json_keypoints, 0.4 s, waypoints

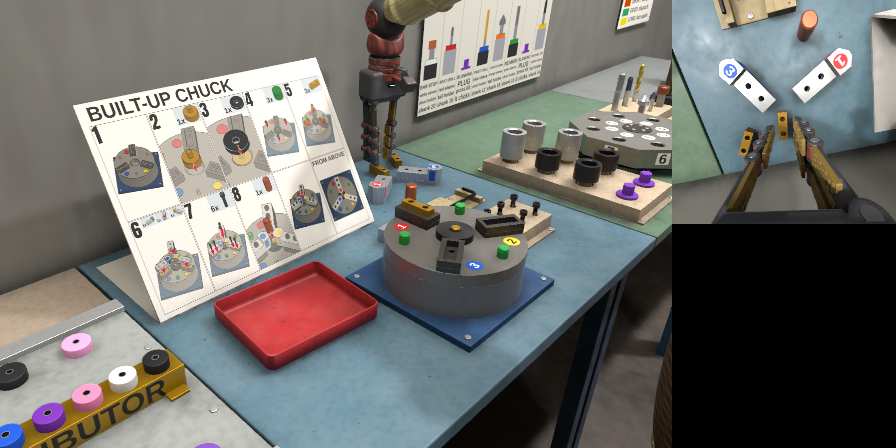R 857 75 55, 0 1 -100, -5 100 1, 30. Camera -93 780 507, 75 -47 -47, -53 -85 1
{"arm": {"points": [857.1, 74.7, 175.2, 858.3, 50.5, 55.1, 856.1, 100.2, 55.3]}}

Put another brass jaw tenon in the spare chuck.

{"arm": {"points": [857.0, 73.2, 152.4, 858.0, 48.9, 32.2, 855.8, 98.6, 32.5]}}
